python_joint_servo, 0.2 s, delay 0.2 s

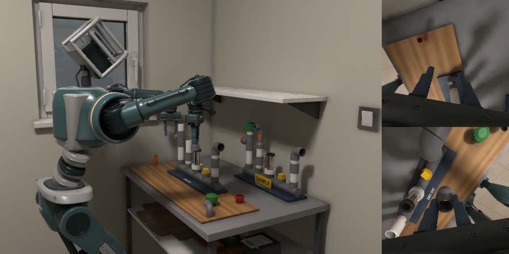R joints 113 31 -109 96 -71 82 114, 471 -126 246, -1 0 -100, -82 -58 0, 27. L joints 99 32 -104 59 -79 86 -102, 599 262 201, 0 1 -100, 79 -61 0, 43. Torso joints 373. Base. Camera -489 -1365 568, 59 79 -17, 80 -60 1
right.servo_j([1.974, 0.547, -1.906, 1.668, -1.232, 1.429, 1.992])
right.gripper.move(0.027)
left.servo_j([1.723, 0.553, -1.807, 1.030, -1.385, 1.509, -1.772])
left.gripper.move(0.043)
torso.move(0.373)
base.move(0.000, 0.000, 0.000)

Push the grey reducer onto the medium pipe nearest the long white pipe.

right.servo_j([1.927, 0.188, -1.837, 1.256, -1.177, 1.500, 1.951])
right.gripper.move(0.000)
